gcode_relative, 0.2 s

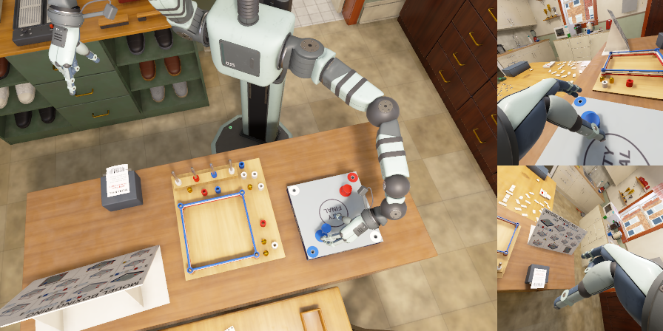R 519 -216 534, 0 0 -100, 100 0 0, 61, tips 13 -11 103, 13 89 104, 5 36 63, -8 34 55. L 517 474 104, -3 -62 -79, -98 16 -9, 79, tips 13 8 104, 19 -85 105, 5 -83 105, -8 -34 55. Base. Camera 829 333 1137, -37 -16 -92, -38 92 -1

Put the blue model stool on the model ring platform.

T1 G91 G1 X0.0 Y0.0 Z0.0 A0.0 B0.0 C0.0 S61.1
T2 G91 G1 X-0.1 Y-0.8 Z0.2 A4.1 B0.0 C-2.7 S61.6
T2 M100 (thumb) 0.0 -7.2 -0.3
T2 M100 (index) -0.1 6.2 0.1
T2 M100 (middle) -0.1 5.5 0.1
